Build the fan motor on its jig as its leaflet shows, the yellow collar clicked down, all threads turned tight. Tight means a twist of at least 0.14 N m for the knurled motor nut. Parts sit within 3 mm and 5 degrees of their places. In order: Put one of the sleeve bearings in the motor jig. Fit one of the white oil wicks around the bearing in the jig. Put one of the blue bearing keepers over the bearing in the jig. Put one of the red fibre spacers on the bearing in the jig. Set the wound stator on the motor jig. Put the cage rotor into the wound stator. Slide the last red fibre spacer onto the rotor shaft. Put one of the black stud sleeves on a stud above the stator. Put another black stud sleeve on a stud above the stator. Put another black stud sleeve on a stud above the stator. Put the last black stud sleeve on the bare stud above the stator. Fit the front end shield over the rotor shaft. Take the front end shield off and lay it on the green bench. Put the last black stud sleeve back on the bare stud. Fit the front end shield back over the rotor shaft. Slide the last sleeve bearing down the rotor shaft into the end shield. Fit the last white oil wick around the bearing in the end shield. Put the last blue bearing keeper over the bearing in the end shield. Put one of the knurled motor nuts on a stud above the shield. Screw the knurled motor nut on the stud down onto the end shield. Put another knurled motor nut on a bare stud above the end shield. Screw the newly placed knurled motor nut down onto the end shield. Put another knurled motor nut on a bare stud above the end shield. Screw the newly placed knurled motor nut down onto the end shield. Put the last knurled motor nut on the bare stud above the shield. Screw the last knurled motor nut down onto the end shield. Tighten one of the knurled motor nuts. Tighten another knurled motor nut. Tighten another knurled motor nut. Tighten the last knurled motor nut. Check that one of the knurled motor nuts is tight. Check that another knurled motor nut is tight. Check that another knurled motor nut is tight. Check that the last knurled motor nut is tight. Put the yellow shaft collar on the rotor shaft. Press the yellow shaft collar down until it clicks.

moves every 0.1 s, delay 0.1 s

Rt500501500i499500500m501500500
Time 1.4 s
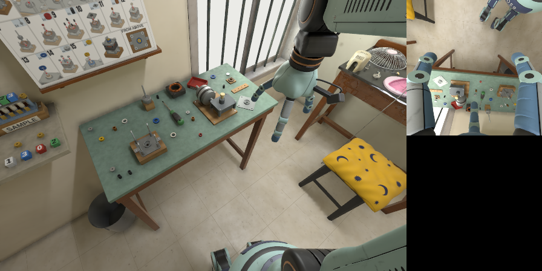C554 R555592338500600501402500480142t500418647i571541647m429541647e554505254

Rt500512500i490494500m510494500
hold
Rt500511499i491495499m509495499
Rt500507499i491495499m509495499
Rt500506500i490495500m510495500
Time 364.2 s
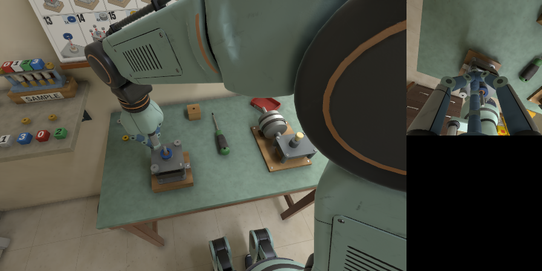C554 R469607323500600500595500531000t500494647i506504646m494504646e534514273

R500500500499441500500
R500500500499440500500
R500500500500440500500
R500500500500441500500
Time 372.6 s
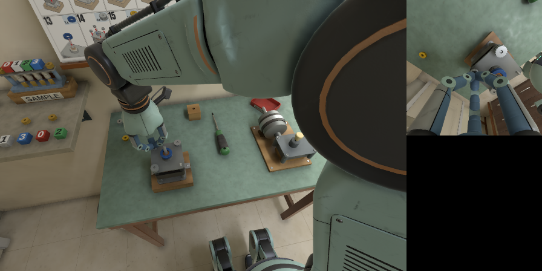C554 R469607323500600500551500414000t500494647i507505647m493505647e533514273

R500508500500555500500t500508496i490494494m511493494
R500508500500560500500t500510495i488493493m512492493
R500508500499561499500
R500507500499561499500t500507496i491494495m509493495
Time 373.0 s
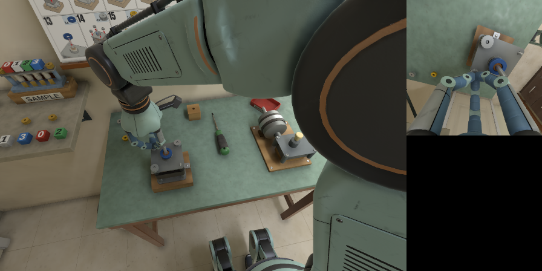C554 R469608324499600501476501403000t500495646i506505646m494505646e533514274

R500507500500560500500t500509496i489493494m510492494
R500507499500560500500t500510496i488492494m511492494
R500507500499560500500i488492493m511492493
R500508500499561499500t500510495
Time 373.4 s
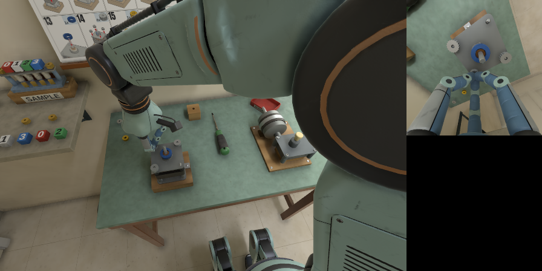C554 R469607324499600501410500456000t500495647i506504647m495505647e533514274

R500508499500560499500
R500508499500560500500
R500508500500560500500
R500508500499561500500
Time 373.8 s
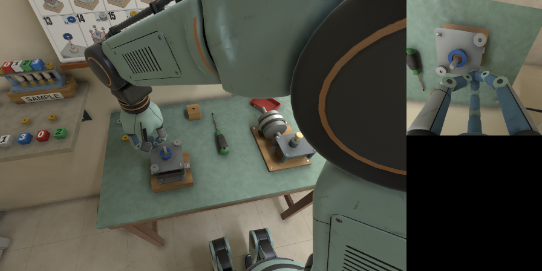C554 R469607324499600501409499542000t500495647i506505647m495505647e533514274

R500508500499560500500
R500508500500561500500
R499508500500561499500
R499508500500560499500
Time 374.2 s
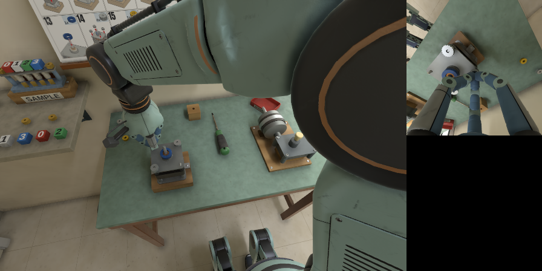C554 R469607324499600500474499597000t500495647i506504647m495505646e533514274

R500508500500561500500
R500508500500560500500
R500508500500560500500
R500508500500561499500
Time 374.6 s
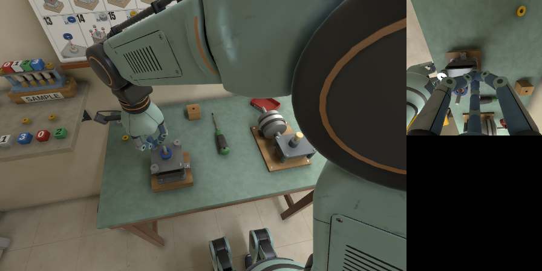C554 R469608324499600500558500582000t500495647i506504647m495505646e533514274

R500508500500561499500
R500507500500560499500
R500505500500560500500
R500503500500552500500
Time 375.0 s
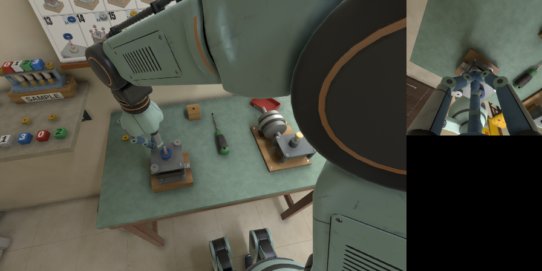C554 R469608323499600500600501507000t500495647i506504647m495505646e533514273

R500501500500512499500
R500499500500468499500
R500498500499446500500
R500498500499442500500
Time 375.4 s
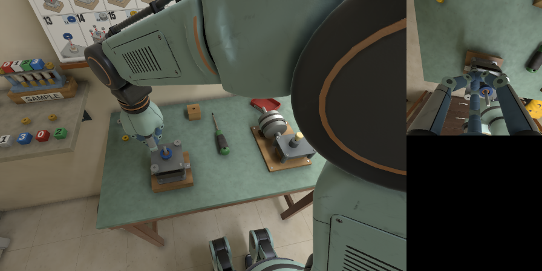C554 R469607323500600500599500510000t500495647i506504647m494505646e534514273

R500500500500442500500
R500500500500441500500
R500500500500441500500
R500500501499441500500
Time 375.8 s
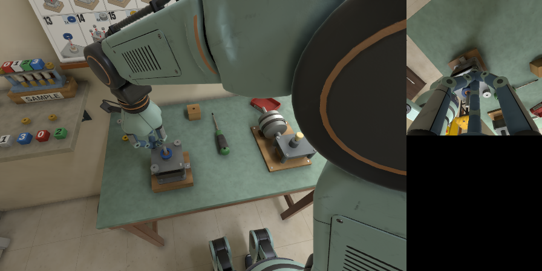C554 R469607323500600500556500583000t500495647i506504647m494505646e533514273

R500500500499441500500t500507496i491494495m508494495
R500500500500441500500t500504498i495497498m504496498
R500500500500441500500
R500500500499441500500t500504498i495497497m504497497
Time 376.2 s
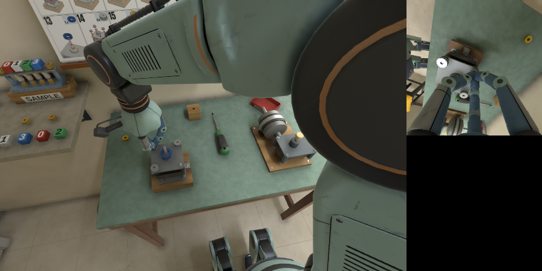C554 R469607323500600501472499596000t500494647i507505647m494505647e533514273

R500501500499441500500
R500500500500441500500
R500500500500441500500
R500500500499441500500
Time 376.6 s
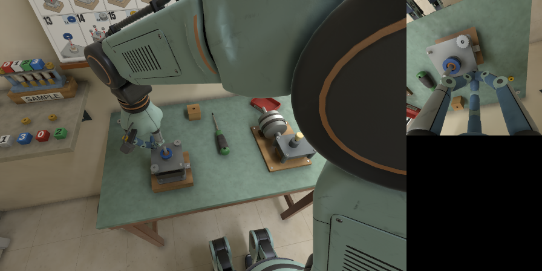C554 R469607323500600500408500539000t500494647i507505647m494505647e533514273

R500500500499441500500
R500500500500440500500
R500500500500441500500
R500500500500441500500
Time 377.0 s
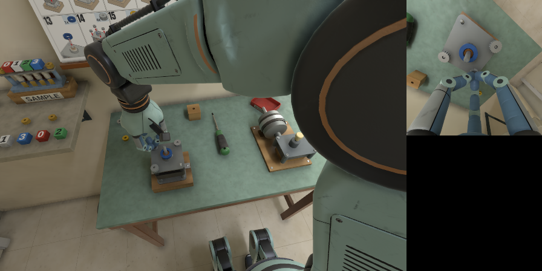C554 R469607323500600500411500454000t500494647i507505647m493505647e533514273

R500500500500441500500t500504498
R500500500500441500500i496498498
R500500500499441500500
R500500500499445500500
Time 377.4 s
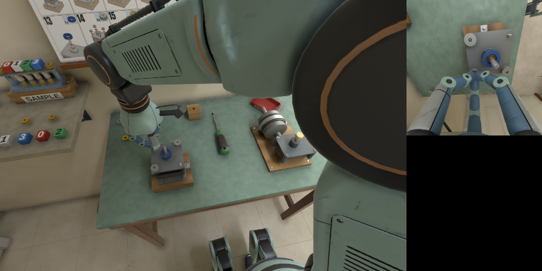C554 R469607323500600500479500402000t500494647i507505647m494505647e533514273

R500500500500465500500
R500500500500487500500
hold
hold
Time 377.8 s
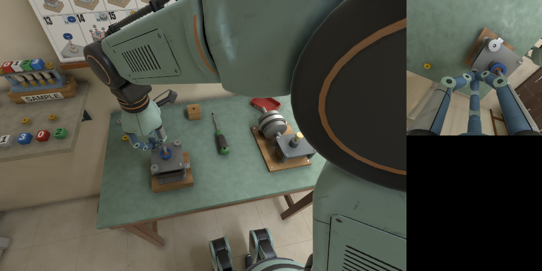C554 R469607323500600500521500402000t500494647i507505647m494505647e533514273

R500502500500476500500
R500504500500460501500
R500506500500491500500t500503498
R500507500500533500500t500505497i494496496m506495496
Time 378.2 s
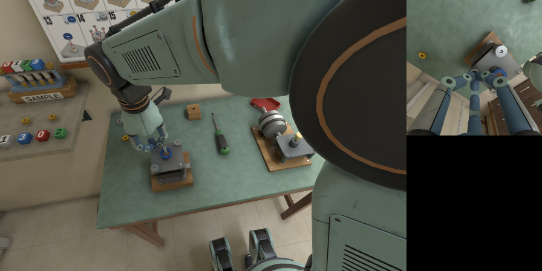C554 R469607323500600500551500414000t500494647i506505647m493505647e533514274

R500508500500555500500t500508496i490494494m511493494
R500508500500560500500t500510495i488493493m512492493
R500507500500560499500
R500507500499560499500
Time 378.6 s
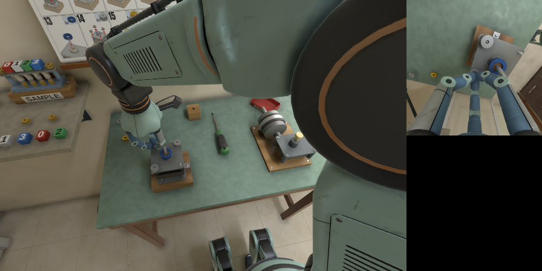C554 R469608324499600501476501403000t500495646i506505646m494505646e533514274

R501507500499561500500i488492493
R501507500500560500500m511491493
R500507499500560499500
R500507499499561499500
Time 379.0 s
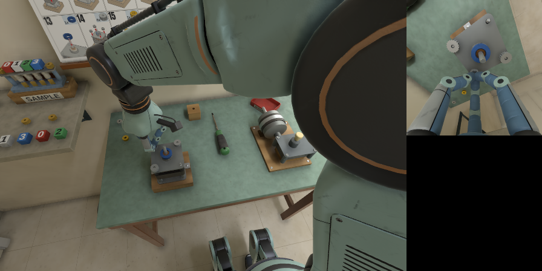C554 R469608324499600501410500456000t500495646i506505646m495505646e533514274

R500507500499560500500
R500508499500560500500
R500508499500561499500
R500508499499561499500
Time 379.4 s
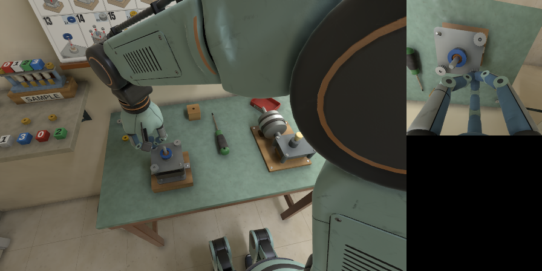C554 R469608324499600501409499542000t500495646i507504646m495505646e533514274

R500508499499560500500
R500508499500561500500
R500509499500561500500
R499509499500561500500
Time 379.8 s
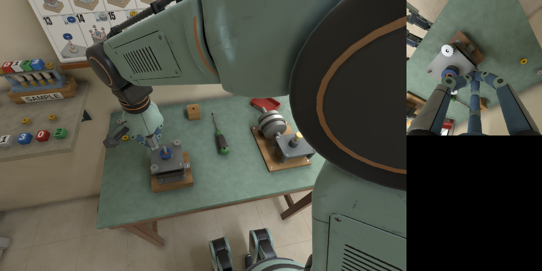C554 R469608324500600501474499597000t500495646i507504646m495505646e533514274

R499509500500560499500
R499509500499560499500
R499509500500561500500
R500510500500561500500
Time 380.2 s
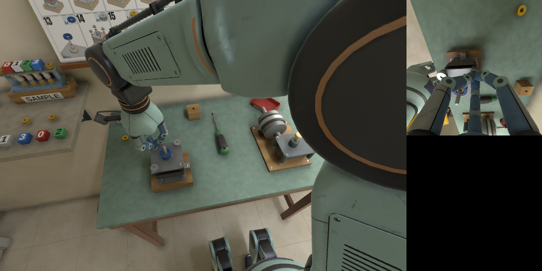C554 R469608324500600500558500581000t500495646i507503646m495505646e533514274

R500510500500560500500
R499510500500560499500t500508497i489494495m509491495
R499510500500561499500t500509496i489494494m509491494
R500510500500557499500i487494494m510490494
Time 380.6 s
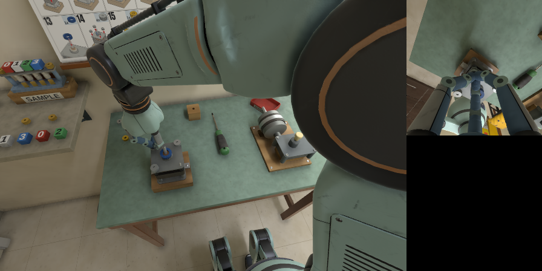C554 R469608324499600501600500507000t500495646i507503646m496506646e533514274

R500510500499536500500t500509495i487494493m510490493
R500510500499514500500i487494493
hold
hold
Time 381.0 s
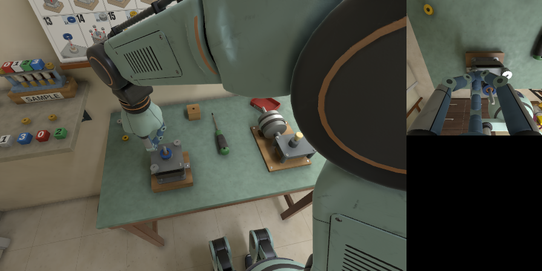C554 R469608324499600500594501466000t500495646i507503646m497507646e533514274

R499501500m510491493
R497493501500497499500t500505497i491496495m506493495
R491488507501482500500t500497499i499500498m498497498
R484487512502466501500t500492500i504503500m493500500
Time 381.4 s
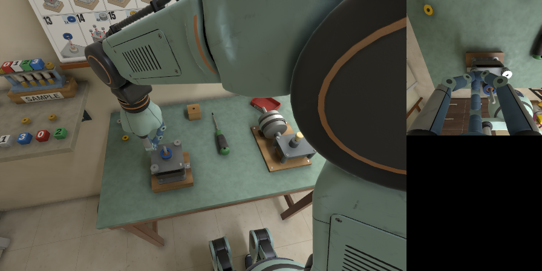C554 R468606324500600501596500471000t500494647i507503647m495506646e533515274

R480493515503457501500t500493500i505504500m493501500
R479497516503454502500m495502501
R481500515504453501500
R482503514505453501500t500499500
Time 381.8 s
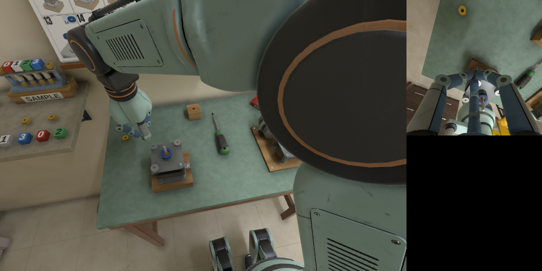C554 R460603331497600504594502534011t500487647i512507646m489507646e528518277

R482506514505452500500
R482507514505452499500
R483509513506453499500
R483510513506452499500
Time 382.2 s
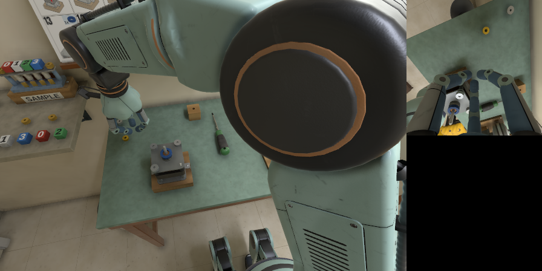C554 R452605337493599508550496587012t500486646i512507646m488507646e522522281

R484511513507452498500
R485514512507453497500
R485514512507453497500
R484515512508453497500
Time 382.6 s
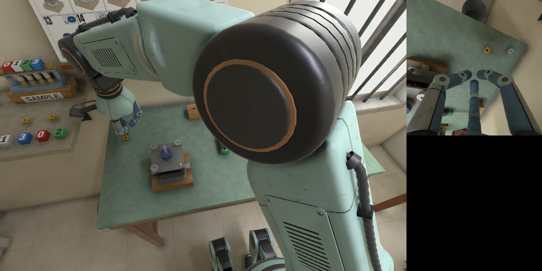C554 R445611342490599512481486597012t500486646i512507646m488507646e517526284

R484516512508453496500
R485517511509453495500
R485518512509453495500
R485518512509454495500
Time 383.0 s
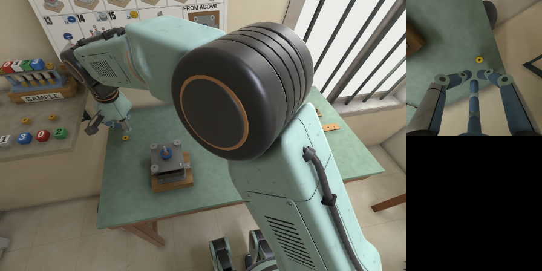C554 R438618347486598516422479560012t500486646i512507646m488507646e512532288

R484519513510453494500
R485520512510455494500
R488520510508465496500
R491518507506476497500
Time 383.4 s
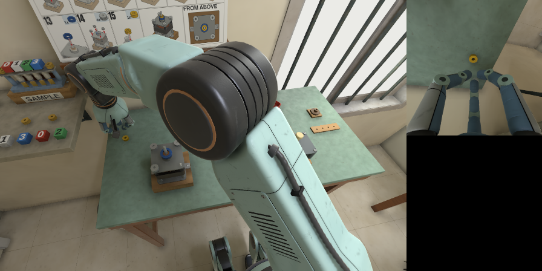C554 R431626353483597519401483496012t500486646i512507646m488507646e507538291

R495510504504487498500
R498503501
hold
hold
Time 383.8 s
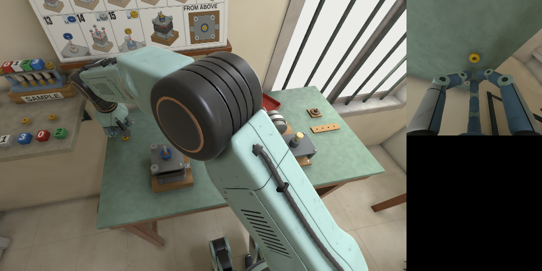C554 R429630354482596521403486479012t500486646i512507646m488507646e506540292

R499506501
R498512502
R499514502
R500513501
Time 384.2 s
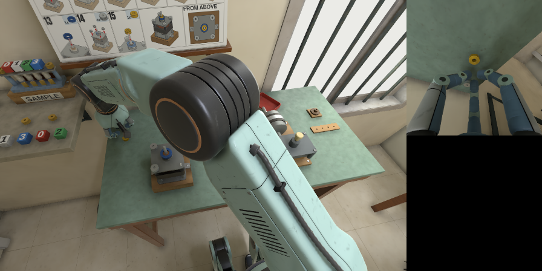C554 R429633355482596521403486479012t500486646i512507646m488507646e505542293

R500510500
R500508500
R500505500
R501502500
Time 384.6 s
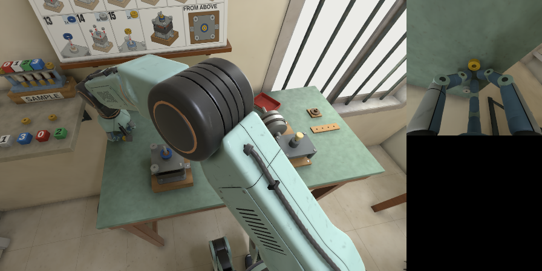C554 R429637355482596521403486479012t500486646i512507646m488507646e504543293

R504501498
R509500494
R515500490
R519499487
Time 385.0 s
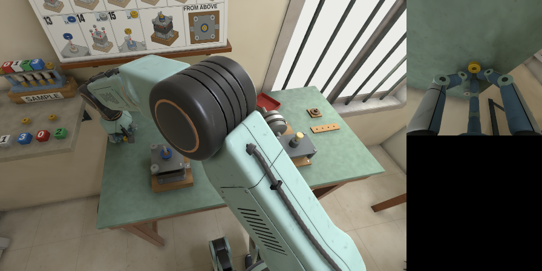C554 R432637353482596521403486479012t500486646i512507646m488507646e507540292

R521500485
R521500485
R517500489
R511500493
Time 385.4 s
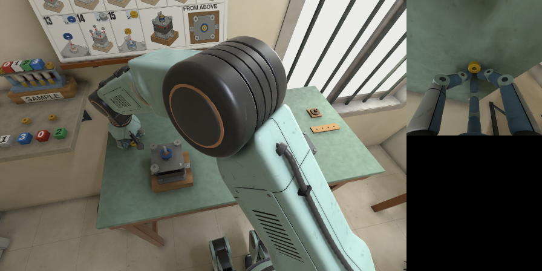C554 R440637347481596522403486479012t500486646i512507646m488507646e512533289

R503498498
R497496501
R496492502
R498489501
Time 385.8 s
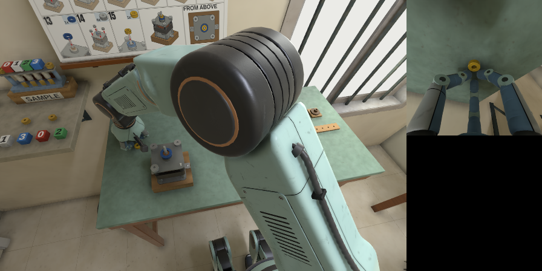C554 R441636346482596521403486479012t500486646i512507646m488507646e513532288

R500492501
hold
hold
hold
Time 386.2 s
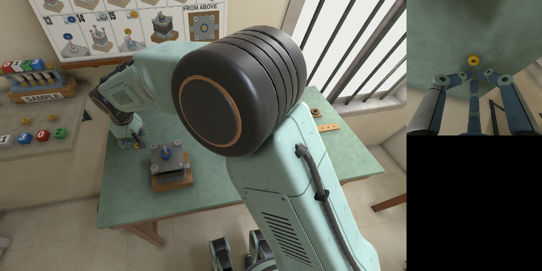C554 R441633347482596521403486479012t500486646i512507646m488507646e514531288

R497492503501502500500
R494485507502505501500
R487481516505512502500
R479480525508518503500
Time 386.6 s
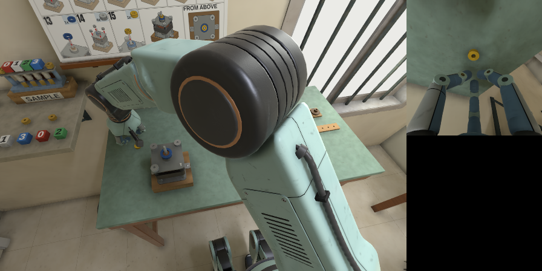C554 R439629349482595524402486484012t500486646i512507646m488507646e513532288

R473486533511522504500
R470495537512523505500
R472505535512521506500
R476512529510517506500
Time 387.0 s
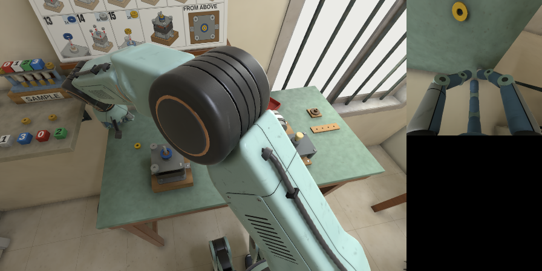C554 R428624364487589543403480514012t500486646i512507646m488507646e502542291

R485514520507510504500
R491514512504505502500
R496509505
hold
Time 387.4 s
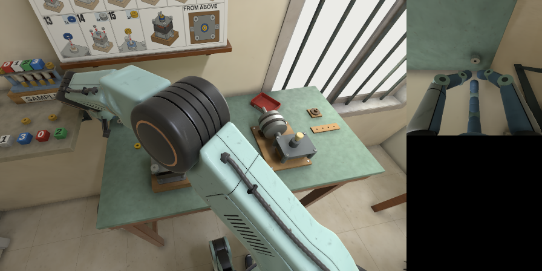C554 R422630372490585552407474525012t500486646i512507646m488507646e497550293

hold
hold
R499505507
R499511512500501500500
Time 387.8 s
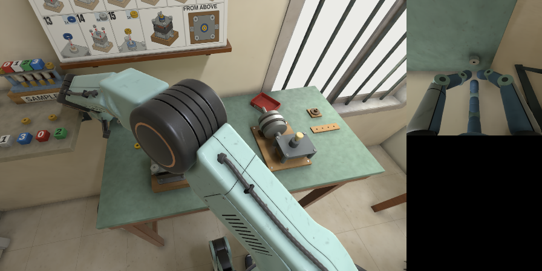C554 R422631373490585552407473525012t500486646i512507646m488507646e496552293

R499513509
R499512503
R500510500
R500508499
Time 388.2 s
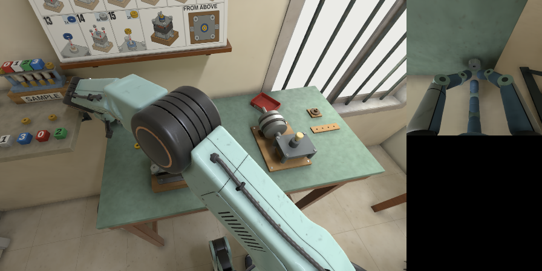C554 R422636375490585552407473526012t500486646i512507646m488507646e495555295

R500505500
R500502499
R501500496
R501500491
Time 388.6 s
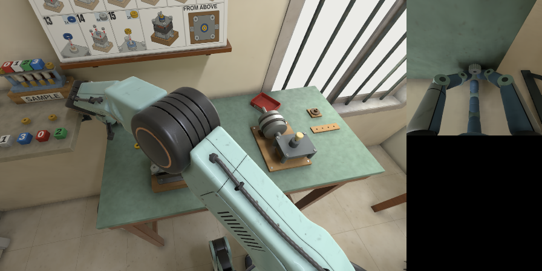C554 R422637374490585552407473526012t500486646i512507646m488507646e495555295

R503500483
R505500476
R506500470
R506500465
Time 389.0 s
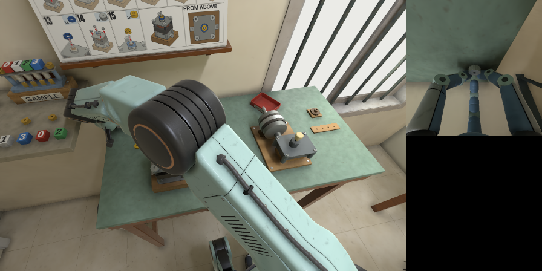C554 R423637365490585552407473525012t500486646i512507646m488507646e497548291

R507500463
R507500465
R507500468
R505500473
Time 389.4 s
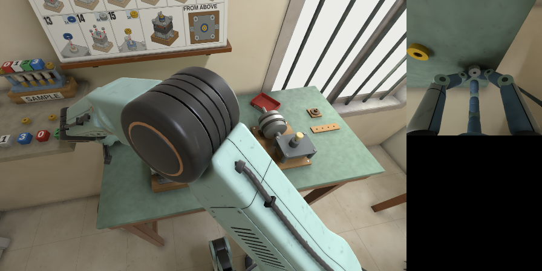C554 R426637350490585552407473525012t500486646i512507646m488507646e500539284

R504500481
R502500488
R500498497
R499496502
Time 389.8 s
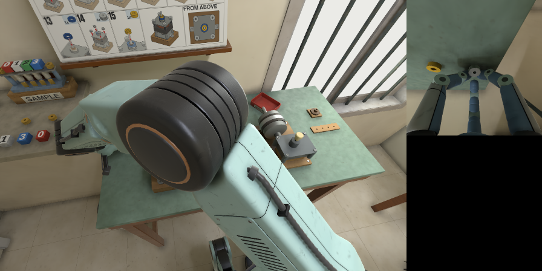C554 R427637344490585552407473525012t500486646i512507646m488507646e501537282

R500492504
R500489502
R500492501
hold
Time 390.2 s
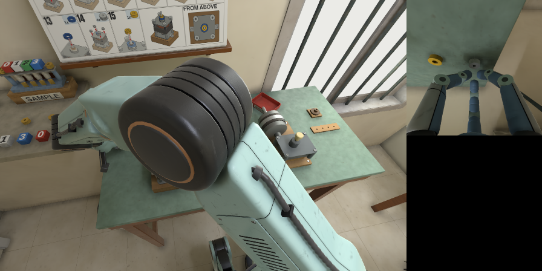C554 R427633345490585552407473526012t500486646i512507646m488507646e502536282

hold
R502493498496497500500t500494500i505503500m494503500
R504487496491495499500t500491500i507504500m492504500
R504486496486495499500m493504500
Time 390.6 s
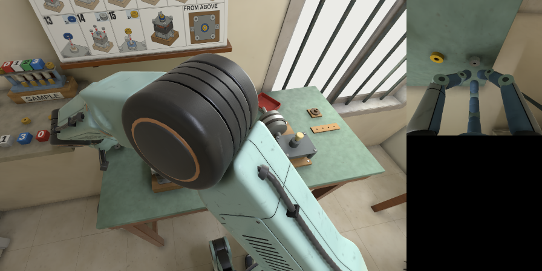C554 R428630344489588546406476524020t500481646i515509646m485509646e504534282

R502490495483496498500
R501493495481499497500
R499496495481501496500
R498499496481502495500
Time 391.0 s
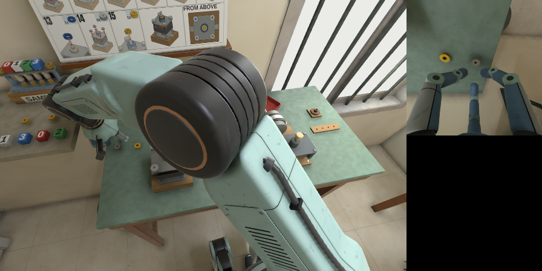C554 R429627341492597522405486527029t500477646i519511646m481511646e504537286

R498503495482504494500
R499508496486504495500
R499512498491502496500
R500509499496501498500
